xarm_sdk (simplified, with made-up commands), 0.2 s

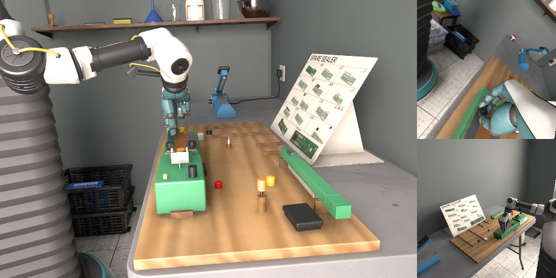R 431 -343 93, 0 0 -100, 33 94 0, 8, tips 12 35 124, 24 59 126, 6 56 124, -10 40 62, -21 40 56. Base. Camera 121 -1200 315, 42 87 -27, 89 -45 -5
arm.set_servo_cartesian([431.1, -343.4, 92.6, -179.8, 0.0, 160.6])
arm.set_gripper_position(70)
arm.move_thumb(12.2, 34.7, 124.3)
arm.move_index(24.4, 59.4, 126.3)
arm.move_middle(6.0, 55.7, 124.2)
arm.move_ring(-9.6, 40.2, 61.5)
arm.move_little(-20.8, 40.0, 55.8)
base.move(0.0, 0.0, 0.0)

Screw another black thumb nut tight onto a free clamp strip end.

arm.set_servo_cartesian([429.8, -342.2, 92.3, -179.9, -0.1, 136.7])
arm.set_gripper_position(0)
arm.move_thumb(19.8, 66.3, 110.3)
arm.move_index(20.5, 40.0, 117.8)
arm.move_middle(5.5, 44.7, 117.7)
arm.move_ring(-9.7, 40.2, 58.6)
arm.move_little(-20.8, 39.9, 53.8)
